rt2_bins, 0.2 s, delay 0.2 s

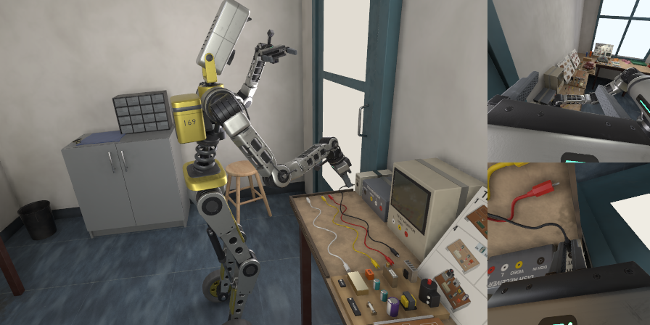R 553 -186 56, 42 -8 -90, 18 98 0, 12. L 390 101 588, 10 -99 -12, -98 -8 -16, 110. Base. Camera -144 -1227 666, 21 90 -37, 96 -26 -9

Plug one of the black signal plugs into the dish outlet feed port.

0 133 127 128 128 128 128 255 128 128 128 128 128 128 0 128 128 128
